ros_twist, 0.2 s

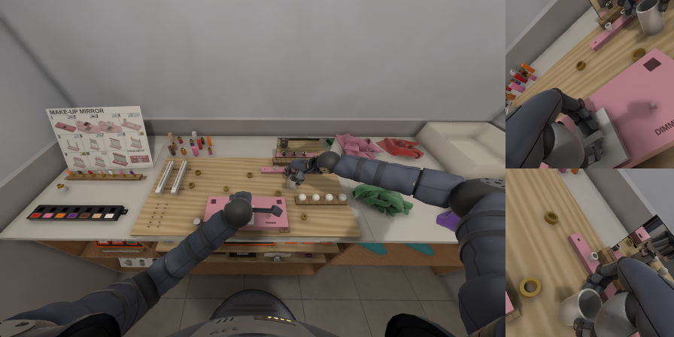R 590 -180 870, 0 0 -100, 86 50 0, 36, tips 15 22 124, 24 73 125, 6 74 125, -9 40 62, -21 39 56. L 430 25 875, -1 2 -100, -100 -1 1, 18, tips 15 -31 123, 23 -64 124, 6 -65 124, -10 -42 60, -22 -41 54. Base. Head 0 48. Camera 128 0 1455, 67 0 -74, 0 -100 0

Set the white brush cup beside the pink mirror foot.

right_twist: {linear: {x: 0.000, y: 0.000, z: 0.000}, angular: {x: 0.00, y: 0.00, z: 0.00}}
right_gripper: {position: 0.021}
right_thumb: {thumb_x: 0.000, thumb_y: 0.000, thumb_z: 0.000}
right_index: {index_x: 0.000, index_y: 0.000, index_z: 0.000}
right_middle: {middle_x: 0.000, middle_y: 0.000, middle_z: 0.000}
right_ring: {ring_x: 0.000, ring_y: 0.000, ring_z: 0.000}
right_little: {little_x: 0.000, little_y: 0.000, little_z: 0.000}
left_twist: {linear: {x: 0.000, y: 0.000, z: 0.000}, angular: {x: 0.00, y: 0.00, z: 0.00}}
left_gripper: {position: 0.033}
left_thumb: {thumb_x: 0.002, thumb_y: 0.009, thumb_z: -0.001}
left_index: {index_x: -0.001, index_y: -0.008, index_z: 0.004}
left_middle: {middle_x: 0.000, middle_y: 0.000, middle_z: 0.000}
left_ring: {ring_x: 0.000, ring_y: -0.007, ring_z: 0.001}
left_little: {little_x: 0.004, little_y: 0.007, little_z: 0.017}
cmd_vel: {linear: {x: 0.000, y: 0.000}, angular: {z: 0.00}}
head: {pan: 0.00, tilt: 0.00}
